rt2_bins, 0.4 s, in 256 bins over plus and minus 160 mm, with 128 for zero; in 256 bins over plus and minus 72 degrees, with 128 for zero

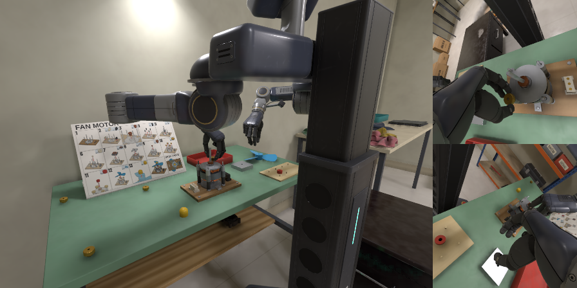R 319 -194 151, 0 0 -100, -34 94 0, 40, tips 15 19 124, 24 74 125, 6 74 125, -10 41 66, -21 39 59. L 353 29 119, 13 0 -99, 89 44 11, 21, tips 15 -28 124, 24 -64 126, 6 -64 126, -10 -43 56, -22 -41 51. Base. Camera -312 503 388, 78 -58 -26, -60 -80 -2

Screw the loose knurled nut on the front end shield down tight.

0 128 128 128 128 128 128 150 128 128 128 128 128 128 128 128 128 128 128 128 128 128 128 129 127 129 128 128 207 198 128 128 128 128 128 128 128 128 128 128 128 128 128 128 128 128 128 128
